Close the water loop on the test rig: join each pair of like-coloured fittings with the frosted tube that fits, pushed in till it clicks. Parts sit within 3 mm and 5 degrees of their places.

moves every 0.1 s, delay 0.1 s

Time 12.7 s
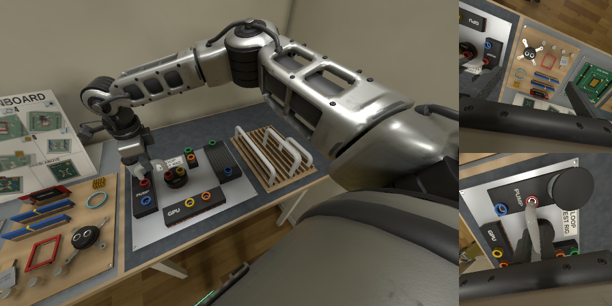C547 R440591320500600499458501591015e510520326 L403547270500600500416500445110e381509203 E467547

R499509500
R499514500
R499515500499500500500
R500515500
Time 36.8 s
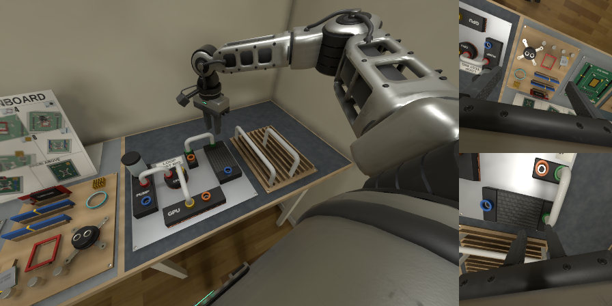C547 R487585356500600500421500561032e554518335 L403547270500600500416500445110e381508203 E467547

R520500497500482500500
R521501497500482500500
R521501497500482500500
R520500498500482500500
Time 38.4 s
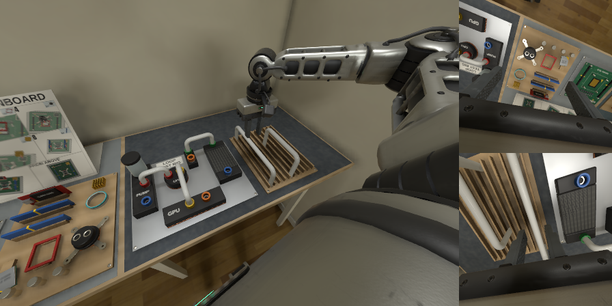C547 R521586351500600500408500461032e586523324 L403547270500600500416500445110e381508203 E467547

R503500500
R501500500
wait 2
R500504500
R500509500
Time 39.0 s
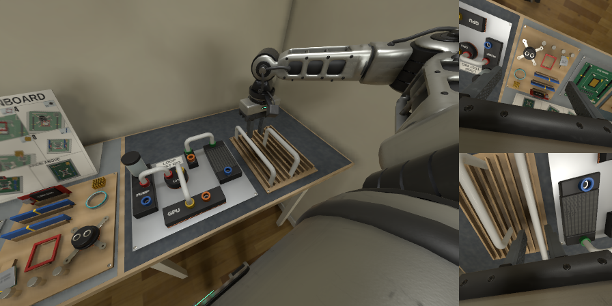C547 R522586351500600500409500458032e588523323 L403547270500600500416500445110e381508203 E467547

R500517499
R500524499
R500527500
R500525500
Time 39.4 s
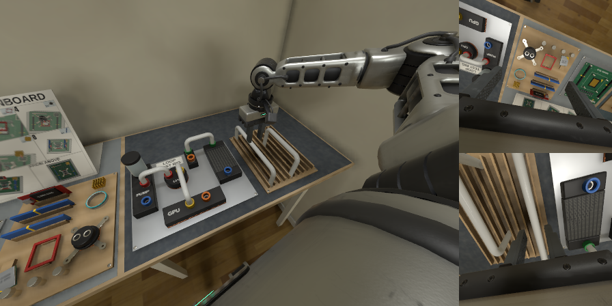C547 R522593351500600500409500458032e587524323 L403547270500600500416500445110e381508203 E467547

R500519500
R500512500
R500506500
hold
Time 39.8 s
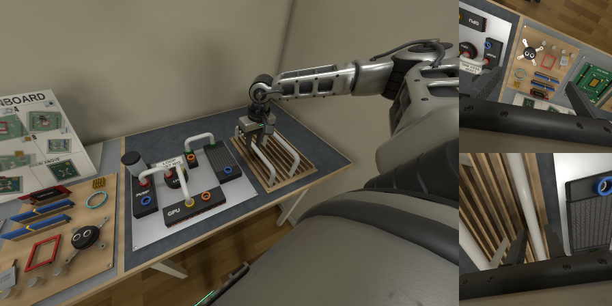C547 R522601351500600500409500458032e586527324 L403547270500600500416500445110e381508203 E467547

hold
R500499500500500500468
hold
hold
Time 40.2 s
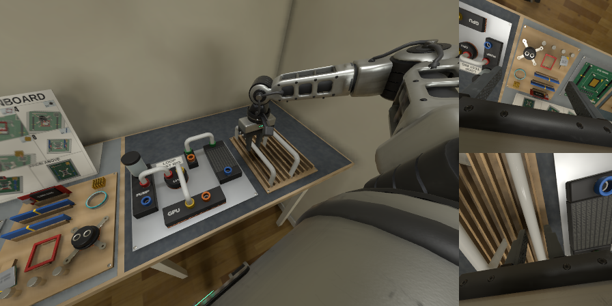C547 R522602351500600500409500458015e586527324 L403547270500600500416500445110e381508203 E467547

hold
R500499500
R500494500
R500487500
R499475500
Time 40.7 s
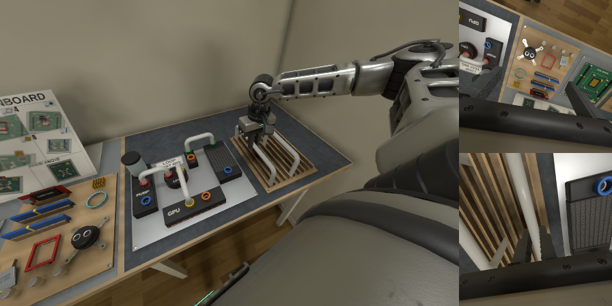C547 R522600351500600500409500458015e586527324 L403547270500600500416500445110e381508203 E467547

R499464499
R495456496500504499500
R489456493500509499500e495485502
R483468489500514500500e489485505
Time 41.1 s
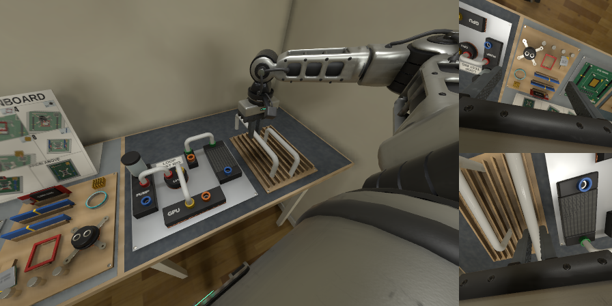C547 R520582349500600500407500464015e587522323 L403547270500600500416500445110e381508203 E467547

R479482486500517500500
R478493485499519500500
R477497485500519500500
R477499485500519500500
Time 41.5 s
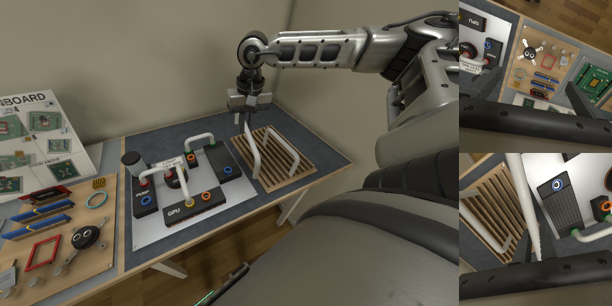C547 R512577344500600500401500486015e582519326 L403547270500600500416500445110e381508203 E467547

R478498485500519501500
R478498484500519501500
R478499484500519500500
R477499485500519500500
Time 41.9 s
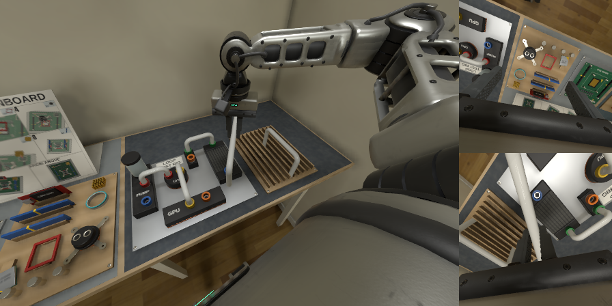C547 R501576337500600500402500518015e572516330 L403547270500600500416500445110e381508203 E467547

R477499485500519500500
R478499485500519500500e478491505
R478499485500519500500e478490504
R478498485500519501500
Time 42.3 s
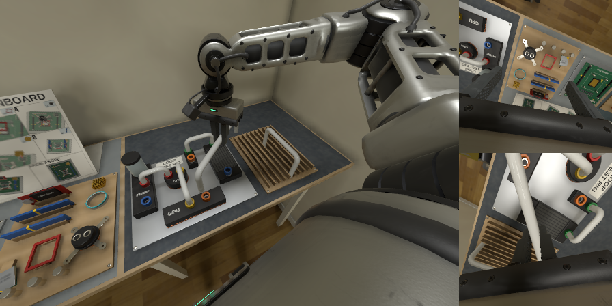C547 R491576330501600500410500544015e563513332 L403547270500600500416500445110e381508203 E467547

R478498485500519501500
R478498485500519500500
R478499485500518500500
R478499484500518500500
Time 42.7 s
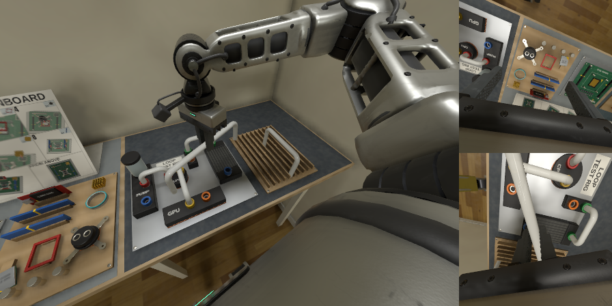C547 R482575324500600500426500567015e553510333 L403547270500600500416500445110e381508203 E467547

R478499485500519501500
R478500485500519501500
R478504485500518500500
R481513487500516500500e476500499
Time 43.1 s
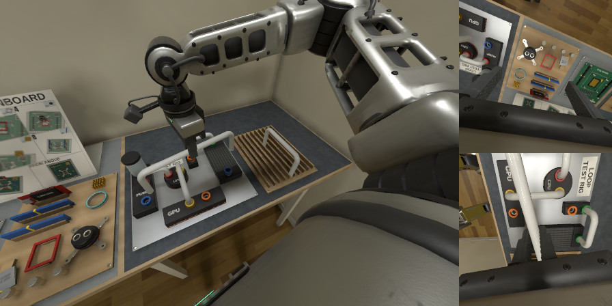C547 R472576317500600500447500585015e542509333 L403547270500600500416500445110e381508203 E467547

R486522490499513500500e481505500
R493522495e489507501
R498516499500502500500
R500508500
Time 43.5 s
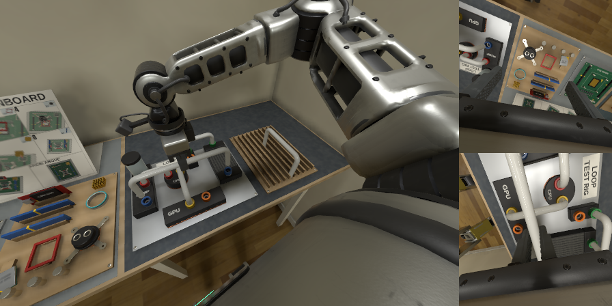C547 R469583314500600499457501590015e536511333 L403547270500600500416500445110e381508203 E467547

R500502500
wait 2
R500504500
R500509500
R500513500
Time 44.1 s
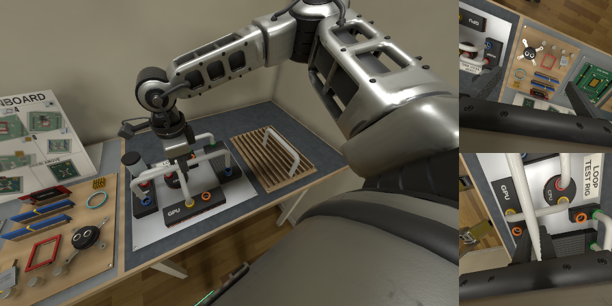C547 R469586314500600500457500590015e535512333 L403547270500600500416500445110e381508203 E467547

R500515500500501500500
R500514500
R500513500
R500512500
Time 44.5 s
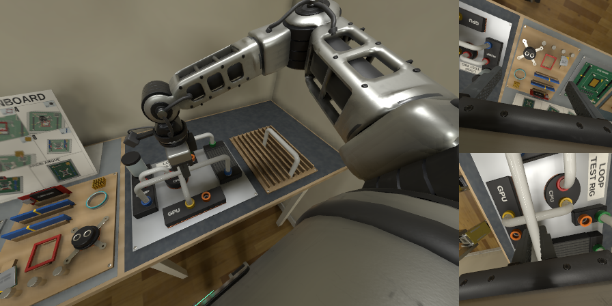C547 R469591314500600500458500591015e535515334 L403547270500600500416500445110e381508203 E467547

R500511500
R500512500
R501515500
hold
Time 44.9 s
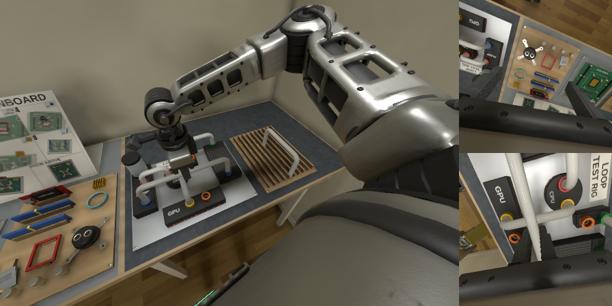C547 R468594315500600500458500591015e534516335 L403547270500600501416500445110e381508203 E467547

hold
R500510500
R500506500
R500501500
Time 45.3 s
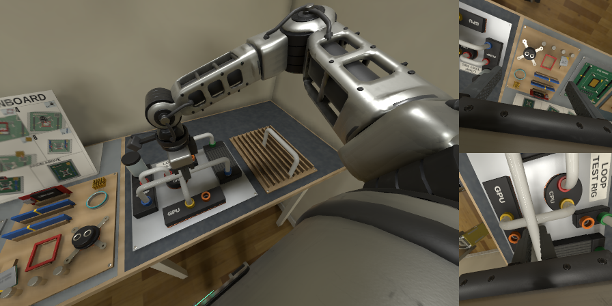C547 R468594315500600500458500591015e534516334 L403547270500600500416500445110e381508203 E467547

R500497500
hold
hold
hold
hold
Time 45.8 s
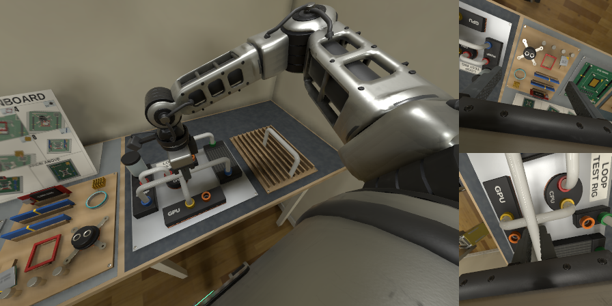C547 R469593314500600500458500591015e534516334 L403547270500600500416500445110e381508203 E467547

R500497500500500500517
hold
hold
hold
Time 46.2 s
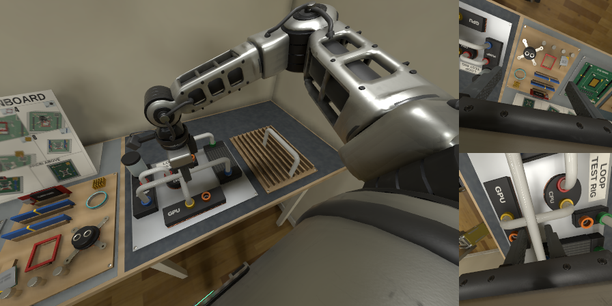C547 R469593315500600500458500591032e534516334 L403547270500600500416500445110e381508203 E467547

R500500500
R500495500
R501488500
R505478502499497500500
R511471505499494500500
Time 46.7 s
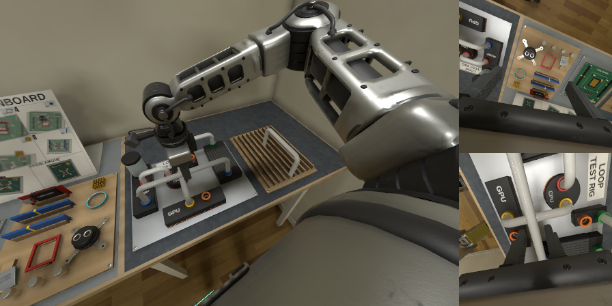C547 R469589315500600500458500591032e536514334 L403547270500600500416500445110e381508203 E467547

R520478509500488500500e525488499
R528489512500484500500
R532497514500482500500
R533499515500481500500
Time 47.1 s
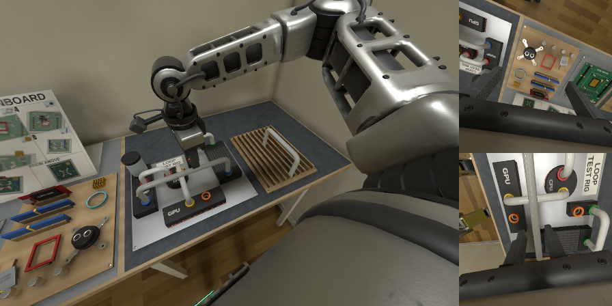C547 R477581318500600500444500583032e545511334 L403547270500600500416500445110e381508203 E467547

R533500515500481499500
R532500514500481499500
R532500514500481500500
R532499515500482500500
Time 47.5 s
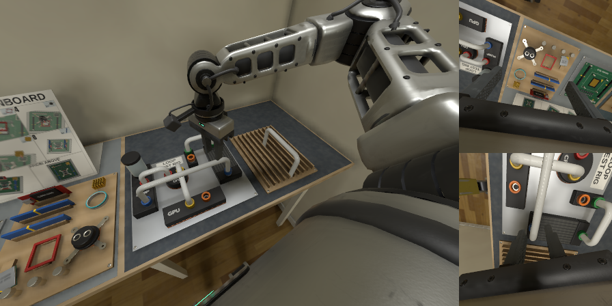C547 R490581324500600500423500564032e561513333 L403547270500600500416500445110e381508203 E467547

R532499515500482500500e532505490
R532499515501481499500e533503488
R532500514501481500500
R532500514500481500500
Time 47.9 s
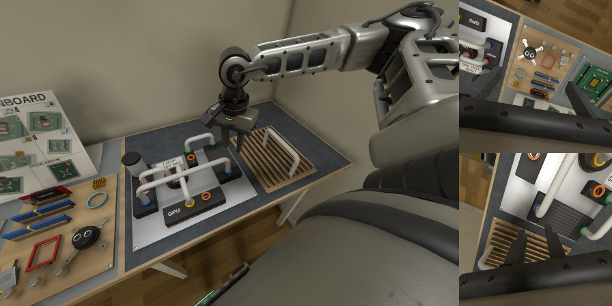C547 R504581331500600500409500541032e576516328 L403547270500600500416500445110e381508203 E467547

R532499515500481499500
R532499515500481499500
R532499515500482500500
R532499515500482500500
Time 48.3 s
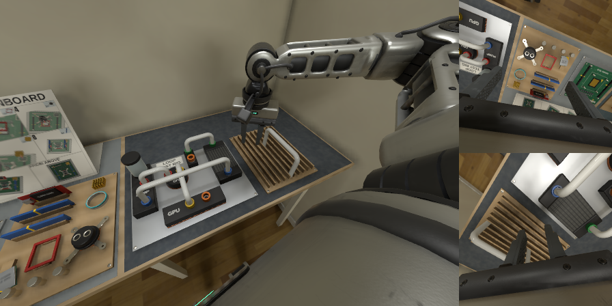C547 R518580337500600500401500514032e588520322 L403547270500600500416500445110e381508203 E467547

R532499514500481500500
R532500514500481500500
R532500515500481499500
R532500514500481499500
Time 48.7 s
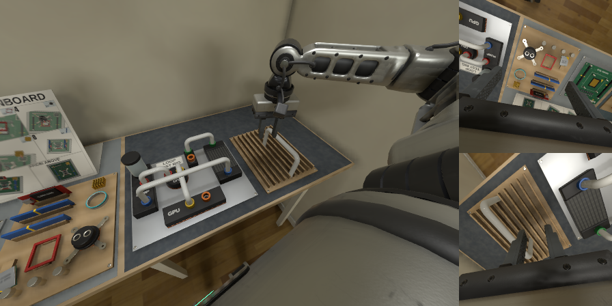C547 R533580344499600500401499484032e600526313 L403547270500600500416500445110e381508203 E467547

R529499513500483500500
R525499511500486500500
R517500508501490500500
R510500505501493499500
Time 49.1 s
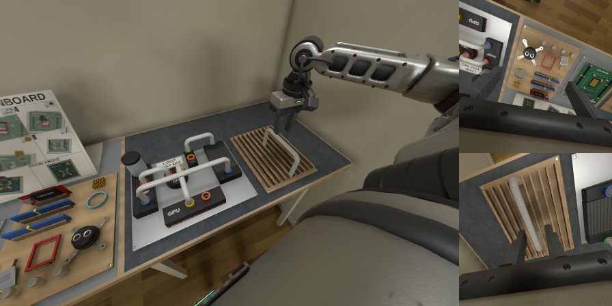C547 R544580349499600500407499464032e604529308 L403547270500600500416500445110e381508203 E467547

R505500502
hold
R500500500
hold
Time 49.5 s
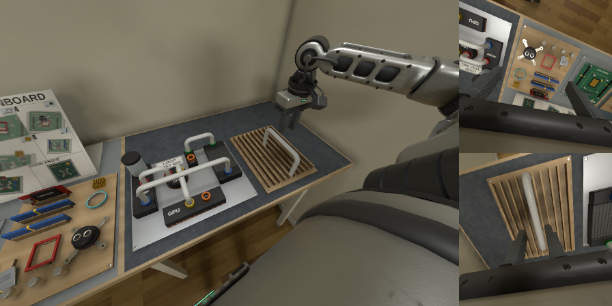C547 R547580350500600500409500458032e605529307 L403547270500600500416500445110e381508203 E467547

R500501500
R500504500
R500509500
R499517500
R499524499
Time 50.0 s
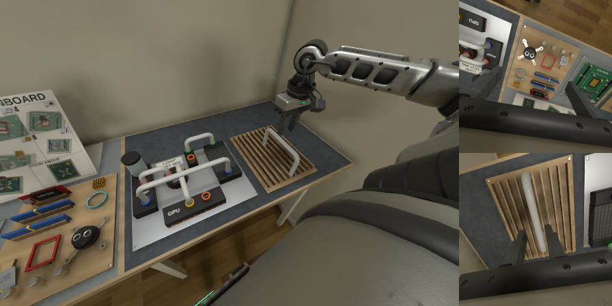C547 R547582350500600501409501458032e605529307 L403547270500600500416500445110e381508203 E467547

R499527499499500501500
R500525500
R500519500500500500500
R500512500
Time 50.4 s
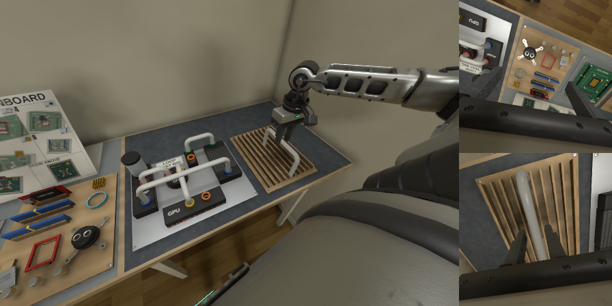C547 R547594350500600500409500458032e604530307 L403547270500600500416500445110e381508203 E467547

R500506500
hold
hold
R500499500500500500468
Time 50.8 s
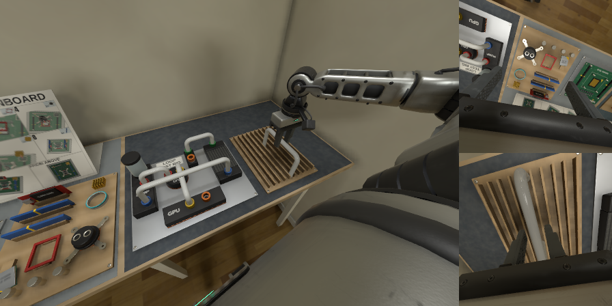C547 R547596350500600500409500458032e604530308 L403547270500600500416500445110e381508203 E467547

hold
hold
hold
hold
R500495500
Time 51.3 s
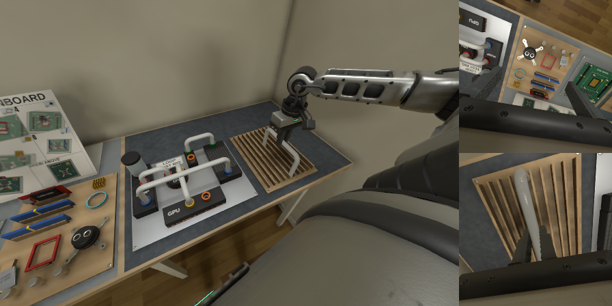C547 R547595350500600500409500458015e604530308 L403547270500600500416500445110e381508203 E467547

R500488500
R498476499
R494466498
R481466494
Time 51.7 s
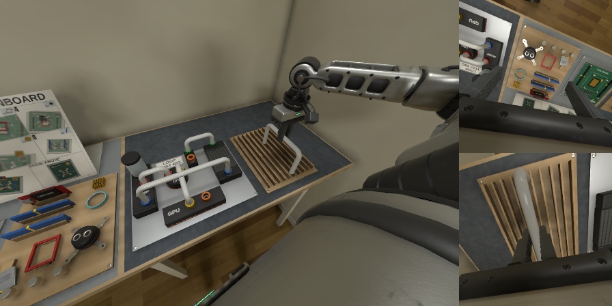C547 R546588349500600500409500458015e605530307 L403547270500600500416500445110e381508203 E467547

R467473489
R456485485e478483523
R452495483e472481526
R450499482e469481526
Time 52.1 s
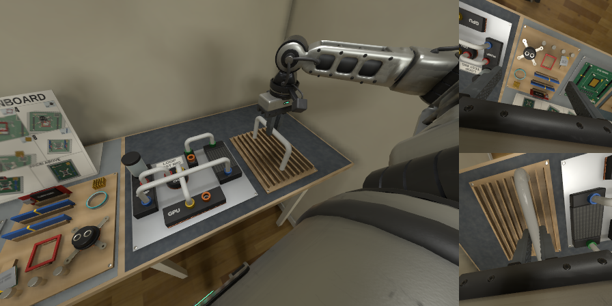C547 R529579344500600500409500458015e596524317 L403547270500600500416500445110e381508203 E467547

R450500482e463483526
R449499482
R449500482
R450500483
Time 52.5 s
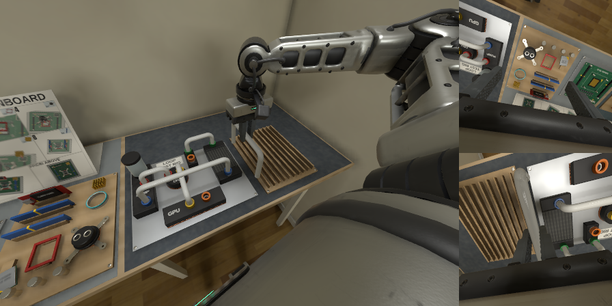C547 R507579336501600500409500458015e578517327 L403547270500600500416500445110e381508203 E467547

R450499483e453487516
R450499482
R451499483
R455499485
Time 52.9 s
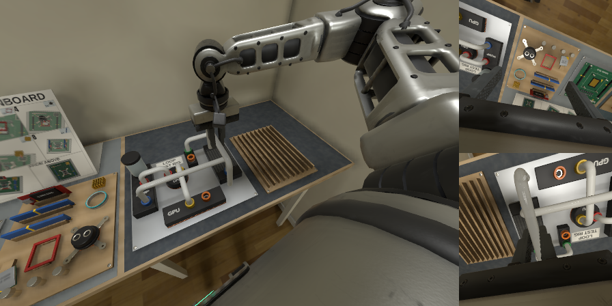C547 R489578329500600500409500458015e562513332 L403547270500600500416500445110e381508203 E467547

R462499487
R473500490
R484500494
R493500498
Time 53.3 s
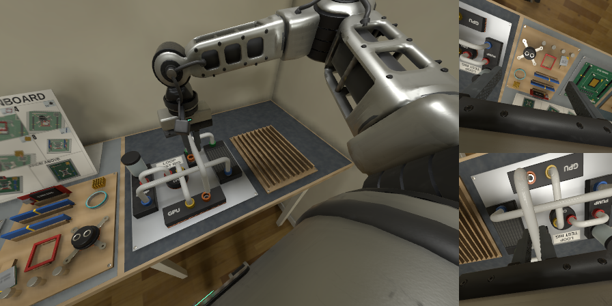C547 R474578324500600500409500458015e546511334 L403547270500600500416500445110e381508203 E467547

hold
R500500500
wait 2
R500504500
R500509500
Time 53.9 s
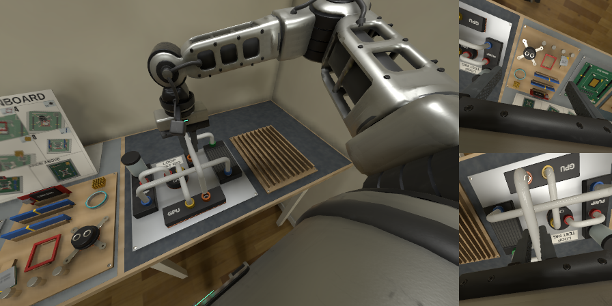C547 R473579324500600500409500458015e544512334 L403547270500600500416500445110e381508203 E467547

R500513500e499503501
R500515500e499503501
R500515499
R501513499
